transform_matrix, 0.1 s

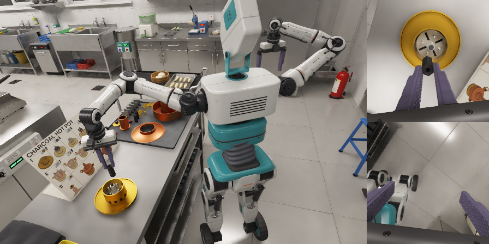R 300 -310 329, 0 0 -100, 0 -100 0, 128. L -61 641 181, 0 0 -100, -5 100 0, 22. Base. Camera -816 411 859, 81 -13 -57, -21 -97 -8
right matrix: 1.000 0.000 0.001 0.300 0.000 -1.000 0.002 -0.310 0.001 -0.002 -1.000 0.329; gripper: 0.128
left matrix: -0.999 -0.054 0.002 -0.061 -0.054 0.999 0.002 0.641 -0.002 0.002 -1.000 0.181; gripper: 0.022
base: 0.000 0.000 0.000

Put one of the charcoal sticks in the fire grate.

left matrix: -0.999 -0.054 0.001 -0.063 -0.054 0.999 0.003 0.641 -0.001 0.003 -1.000 0.161; gripper: 0.000
